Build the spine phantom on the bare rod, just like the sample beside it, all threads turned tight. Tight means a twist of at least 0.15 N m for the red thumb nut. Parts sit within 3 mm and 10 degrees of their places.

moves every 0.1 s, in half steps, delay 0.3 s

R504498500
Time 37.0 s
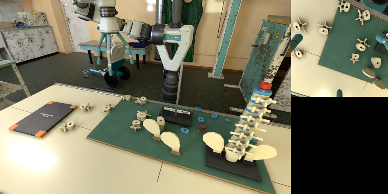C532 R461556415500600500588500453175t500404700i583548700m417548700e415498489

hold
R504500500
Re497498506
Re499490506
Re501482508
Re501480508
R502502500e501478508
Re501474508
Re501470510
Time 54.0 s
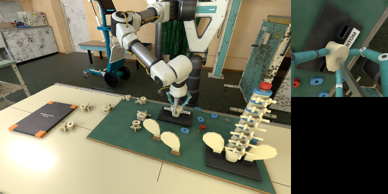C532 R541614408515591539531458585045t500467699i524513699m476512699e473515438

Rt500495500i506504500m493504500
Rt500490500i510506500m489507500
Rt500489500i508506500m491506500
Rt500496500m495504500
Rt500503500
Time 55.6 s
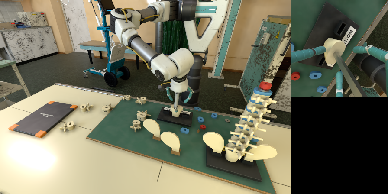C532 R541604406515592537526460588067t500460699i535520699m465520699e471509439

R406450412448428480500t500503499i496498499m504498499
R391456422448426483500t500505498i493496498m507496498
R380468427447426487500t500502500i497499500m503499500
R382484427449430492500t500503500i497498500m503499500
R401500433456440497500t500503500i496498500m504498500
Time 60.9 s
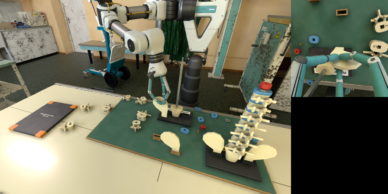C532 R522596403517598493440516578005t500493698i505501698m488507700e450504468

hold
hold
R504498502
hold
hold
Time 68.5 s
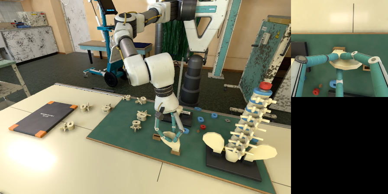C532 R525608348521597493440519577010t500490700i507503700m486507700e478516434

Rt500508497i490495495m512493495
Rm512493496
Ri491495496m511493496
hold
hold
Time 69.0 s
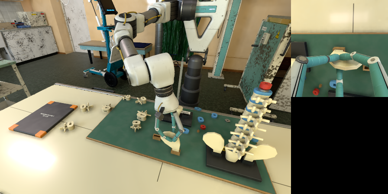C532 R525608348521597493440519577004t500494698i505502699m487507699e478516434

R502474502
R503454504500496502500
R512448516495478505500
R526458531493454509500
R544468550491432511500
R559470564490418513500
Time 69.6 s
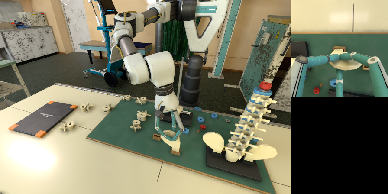C532 R525604348521598493439519577004t500494698i505502699m487507699e477513434

R571466579490412515500e489466505
R580464590492410515500
R581462595492410515500
R577466594494408515500
R566472587494408513500
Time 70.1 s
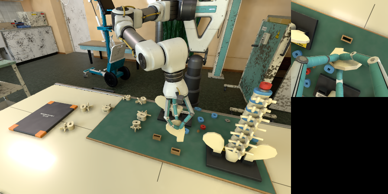C532 R534598359515599495409516537004t500494698i505502699m487507699e474507435

R557478578496408514500t500508497i492496497m511492496
R546486568499410512500
R539490559501410512500i490495496
R532496552503408512500t500507498m512494496
R528498548503408510500e516486486
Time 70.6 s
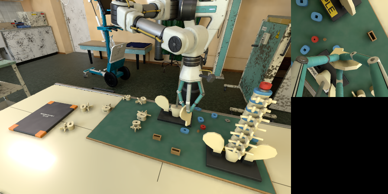C532 R548592378507600498405506468004t500494698i505502699m487507699e475501434

R527500544505408511500
R523502541505408511500
R521504539507408511500m511493496
R520504537507408509500
R520506535509408509500
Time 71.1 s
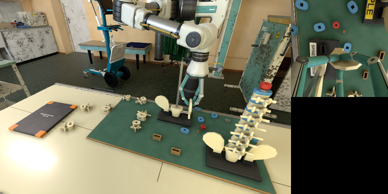C532 R553592388499600501443501418004t500494699i505502699m487508699e479499431

R518506534509408509500
R518508532511410507500
R516508532513410508500
R514508532515410508500e526494483
R514508530513412508500e524494485
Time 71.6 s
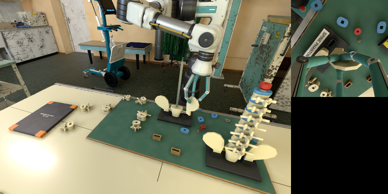C532 R556593394492600503497503400004t500494699i505502699m487507699e484498427

R513506526511426505500e522492487
R511506522509442505500
R506504513506464503500
Rm511492496
hold
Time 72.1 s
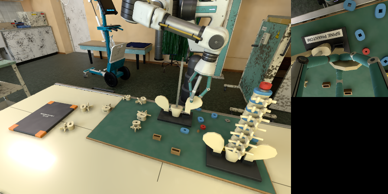C532 R557595400484599505553513416004t500494699i505502699m487507699e489497424

hold
hold
R500506502498498502500m512494496
R497516506496496501500
R497522506496496501500
R498520504m511493496
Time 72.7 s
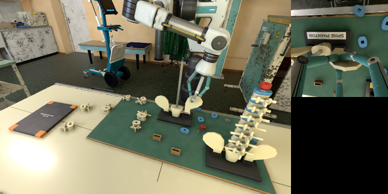C532 R558596401483598505562515423004t500494699i505502699m487507700e490497424

R500518502
R502514500
R504510500
hold
hold
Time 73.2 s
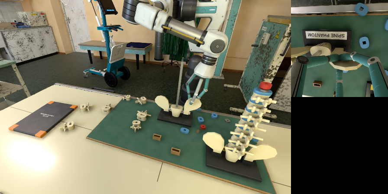C532 R557600402482598503563514424004t500494699i505502699m487507700e490499424

R502498502
hold
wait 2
R502504500
R502510500
R502516500
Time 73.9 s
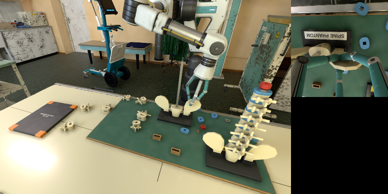C532 R557601402482598503563514424004t500494699i505502699m487507700e490500424

R502516502t500505498i493496497m509494497
Rt500502499i497499499m503498499
R502506502t500499500i501500500m499500500
Rt500499500i501501500m499501500
Rt500498500i502501500m499501500
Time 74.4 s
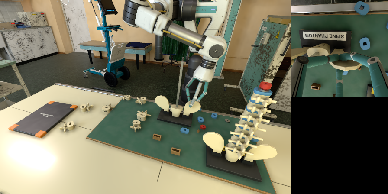C532 R557604402482598503563514424005t500494699i505502699m487507700e490501423

Rt500498500i502501500m498501500
Rt500493500i506504500m496503500
Rt500491500i508505500m495503499
Ri507505500m498501499
Rt500496501m501499500
Rm503498500
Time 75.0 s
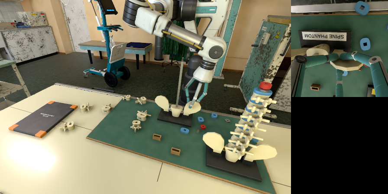C532 R557604402482598503563514424016t500488699i510505699m483510700e490501423

hold
hold
hold
R504474500
R504450499
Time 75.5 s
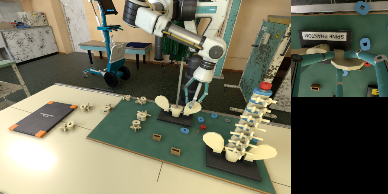C532 R557604402482598503563514424024t500482700i515509699m484509699e490501423

R503424490
R503418478t500497499i503502500m498501500
R503432440t500492499i508504500m493504500
R506452404t500490500i509505500m492505500
R507478394
R507494408
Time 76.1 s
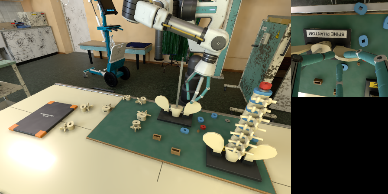C532 R557594400482598503563513424026t500480699i517510699m483510699e490495424

R505502442
R503502472
hold
hold
hold
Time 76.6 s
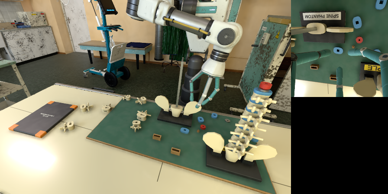C532 R558590382482598504563514424044t500471700i525514699m476514699e495495421

hold
B498506500
B495515500
B492527500
B489538500
B486548500
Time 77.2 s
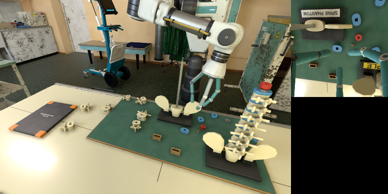C532 R558590382483598503563513424044t500471700i525514699m476514699e498495421

B483556500
B481561501
B480565501
B480566501
B480566500
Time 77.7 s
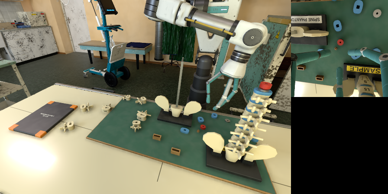C532 R583590380482598503563514424044t500471700i525514699m476514699e525495418

B480564500
B481561500
B483555500
B486547501
B489538501
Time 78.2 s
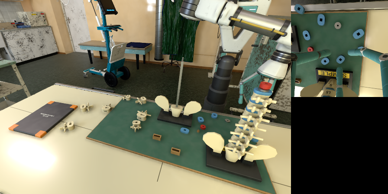C532 R618590378482598503563514424044t500471700i525514699m476514699e559495417

B492527500
B495516500
hold
hold
hold
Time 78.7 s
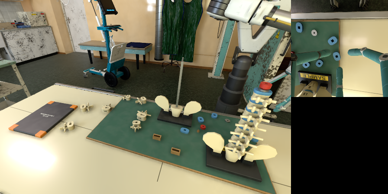C532 R640590377482598503563514424044t500471700i525514699m476514699e576495416

hold
hold
hold
hold
hold
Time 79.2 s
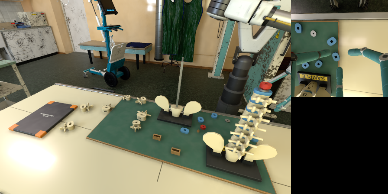C532 R639590378482598503564513424044t500471700i525514699m476514699e577495416

hold
hold
R493516505498506498500
R483534508497514494500
R464562514493530489500
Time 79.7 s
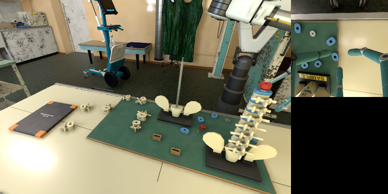C532 R640590377482598503563514424044t500471700i525514699m476514699e577495416

R447580518492544483500
R439594523492552481500
R439594525492552481500
R449580522494542483500
R464560518496532487500
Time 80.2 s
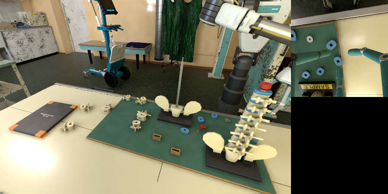C532 R633602380491600502547506412044t500471700i525514699m476514699e567503422

R478534511497520492500
R491516505
hold
hold
hold
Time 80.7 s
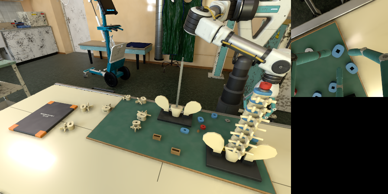C532 R626614383500600500527500404044t500471700i525514699m476514699e557511430

R504518500
R502538500500498500500
R502550500
R502548500
R502542502
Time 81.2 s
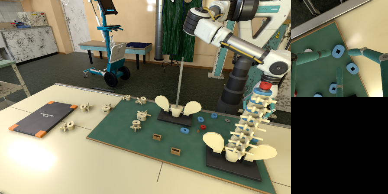C532 R626618382500600500527500404044t500471700i525514699m476514699e558512430

R502534502
R502524502
hold
hold
Rt500503500i498499500m502499500
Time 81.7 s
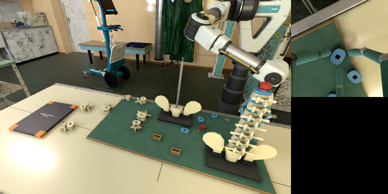C532 R626626383500600500528500404044t500471700i525514699m476514699e559517429

Rt500505500i496498500m504497500
Rt500505500
Rt500505500i496498500m504498500
Rt500505500i496498500m504498500
Rt500501500m500500501
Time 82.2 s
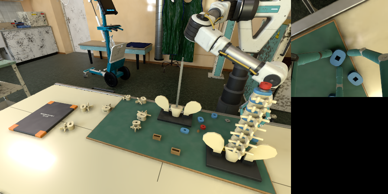C532 R626626383500600500528500404035t500476700i521512699m479512699e560517429

Rt500502499m502498499
Rt500506498i493495498m508494497
Rt500511497i489493496m513492495
Rt500508498i491494497m510494497
Ri491495497
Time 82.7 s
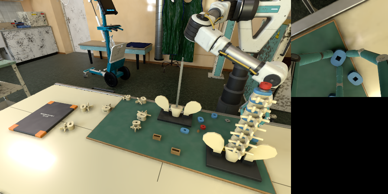C532 R626626382500600500528500404032t500478699i519511700m480512699e560517429

hold
hold
R498476502
R489452505
R462422511500502500500
R433406522500506500500
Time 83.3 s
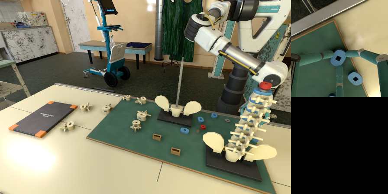C532 R626626383500600500528500404031t500478699i519511699m481512699e559517430

R410392527500508500500e423430567
R398382530500508500500
R396376528502508500500
R396372528502508500500
R398372524502508500500t500509498i490494497m510493497
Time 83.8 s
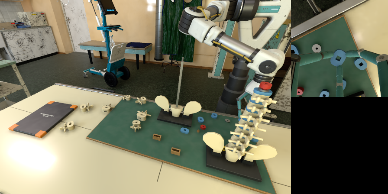C532 R615610385500600499525499403031t500478699i519511699m481512699e547506439

R398370524502510502500t500509497i490493496m511492496
R399370522502510502500t500510497i489493496
R399370520502512502500i488492496m512491496
R399372520502512500500t500511497m513491496e468452583
R399372518500514500500i488492496
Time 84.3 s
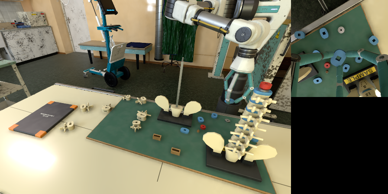C532 R593585390500600500519500402031t500479699i519511699m481512699e535494457

R397372520500518500500
R393376519500522502500
R389380521502528502500
R382390522502534502500
R376404527502544500500
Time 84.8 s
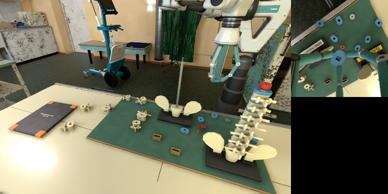C532 R570557394500600500507500400031t500479699i519511699m481511699e529485473

R371422531502552500500e491484555
R385450532502552502500
R410472529502546502500
R445488519500530502500
R474494511500516502500
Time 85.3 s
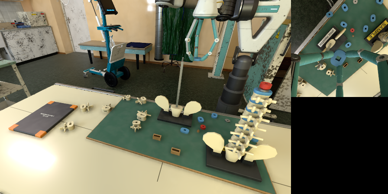C532 R547540399501600501481501402031t500479699i519511699m481511699e527481485

hold
hold
hold
hold
hold
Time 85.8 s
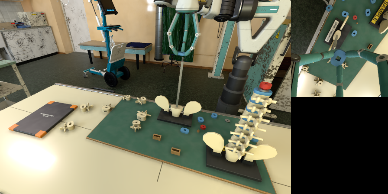C532 R537538402500600501465501406031t500479699i519511699m481511699e526482488

R506498501
hold
hold
R504496500
hold
hold
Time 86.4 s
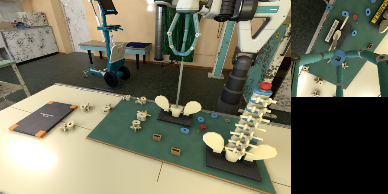C532 R537538401500600501465501406031t500479699i519511699m481511699e526481488

R512502514
R521508527498502502500
R523516529
R517518524
R511524511
R505528505
R504530502
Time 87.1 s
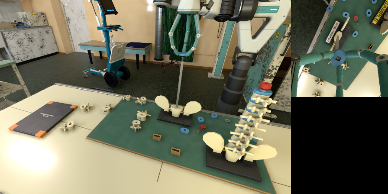C532 R540539405499600500464499407031t500479699i519511699m481511699e526483491

R504530502
R504528502
R504528500
R502518500
hold
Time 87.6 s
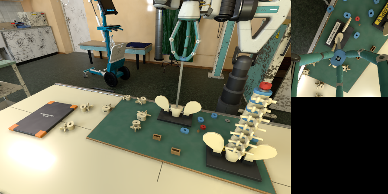C532 R540545406499600500464500407031t500479699i519511699m481511699e525485492

hold
R504498502
hold
hold
R504522502490500503500t500509498i490492496m511492496
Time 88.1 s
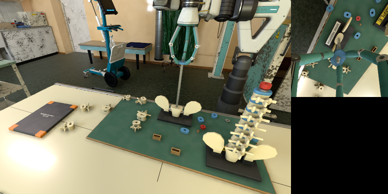C532 R540549406499600500464500407031t500479699i519511699m481511699e525486493

R505546507479500507500t500507498i491493497m510493497
R507574511470500512500i492494497m509494497
R506586513464500514500t500506499i493495498m508494498
R509594511462500515500t500504500i496497499m505496499
R507598511460500515500i496497499m504496499
R507602511466498512500t500504499i497497499
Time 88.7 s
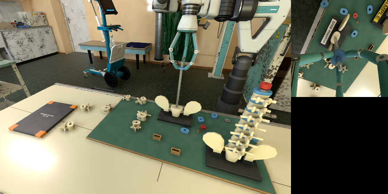C532 R540558406494599487464485408031t500478699i519511699m481512699e524491502

R507606509475498507500e502524551
R505612505
R506616501494500501500
R504618500
R504614502
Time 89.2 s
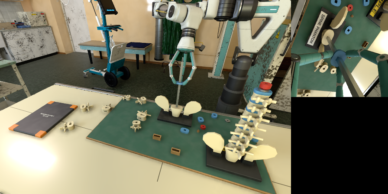C532 R540579406487593466467464413033t500478699i520511699m480512700e524498514

R504596502
R504576502t500505499i496497499m506495498
R504556502i495496499
R504542502t500504499i496497499m505496498
R504526502t500501500i499499500m502499500
